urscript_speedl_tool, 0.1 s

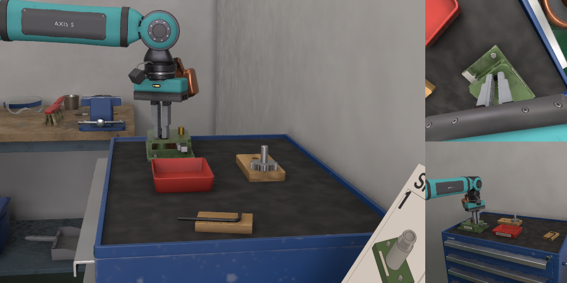R -111 258 1197, 1 100 0, -96 1 30, 9. Camera 1277, 0 23 97, 100 -1 0

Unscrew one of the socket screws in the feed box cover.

speedl(in_tool([-0.002, -0.001, -0.003, -0.07, 0.02, -2.06]), a=5)
rq_move(254)
